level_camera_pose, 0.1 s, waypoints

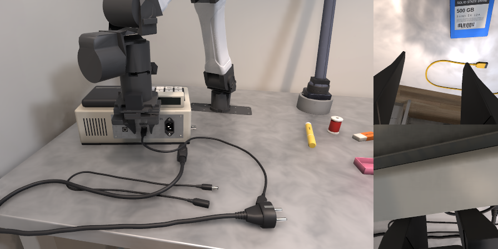R -94 250 498, 0 100 2, 100 0 5, 34. L 646 189 320, -4 100 -4, 99 4 -15, 75. Camera 301, 1 43 90, 100 -2 0
R477563374500600502600500505034 L661547330496600496599504485075

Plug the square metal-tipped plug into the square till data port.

R476559373500600502600500506065
